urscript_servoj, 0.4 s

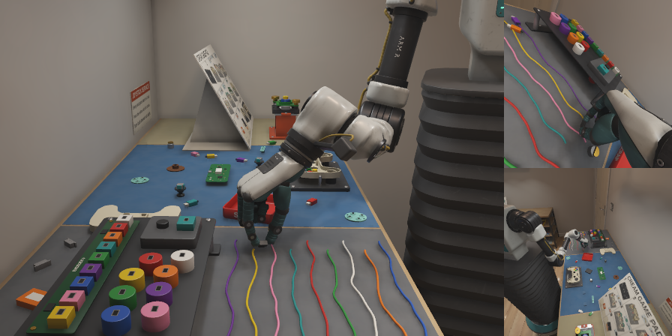R joints 4 10 101 -21 -81 51, 435 -366 25, 0 -3 -100, 62 -78 3, 3, tips 14 33 125, 16 58 126, 7 44 70, -10 41 62, -22 40 56. Torso joints 392. Base. Camera 1094 -125 372, -88 -35 -31, -37 93 0
servoj([0.0743, 0.1689, 1.7687, -0.3705, -1.4186, 0.8951])
rq_move(247)
set_thumb([0.014, 0.033, 0.125])
set_index([0.016, 0.058, 0.126])
set_middle([0.007, 0.044, 0.070])
set_ring([-0.010, 0.041, 0.062])
set_little([-0.022, 0.040, 0.056])
set_torso([0.392])
set_base([0.000, 0.000, 0.0000])

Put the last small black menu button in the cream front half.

servoj([-0.1045, 0.3444, 1.8954, -0.0928, -1.1836, 1.1608])
rq_move(255)
set_thumb([0.015, 0.038, 0.124])
set_index([0.017, 0.054, 0.124])
set_middle([0.007, 0.044, 0.071])
set_ring([-0.010, 0.040, 0.063])
set_little([-0.021, 0.040, 0.056])
set_base([0.000, 0.000, 0.0002])
